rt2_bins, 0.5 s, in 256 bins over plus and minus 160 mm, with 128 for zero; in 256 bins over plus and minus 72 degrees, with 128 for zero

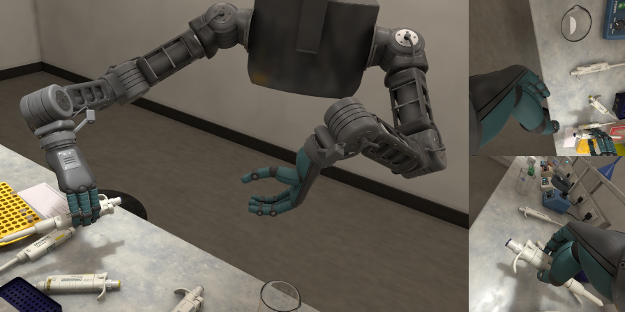R 637 -369 112, 0 3 -100, 65 76 2, 28, tips 15 26 124, 22 69 125, 4 69 125, -13 69 122. L 592 -44 207, 11 -94 -32, 10 -31 95, 51, tips 15 -14 124, 21 -80 126, 3 -79 125, -13 -80 122. Base. Camera 1255 24 650, -86 -14 -48, -21 97 9

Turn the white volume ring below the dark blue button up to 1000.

0 133 102 74 124 126 143 220 128 128 128 127 128 128 129 127 128 128 128 128 128 128 128 128 128 128 121 128 128 128 128 128 128 128 128 128 128 128 128 128 128 128
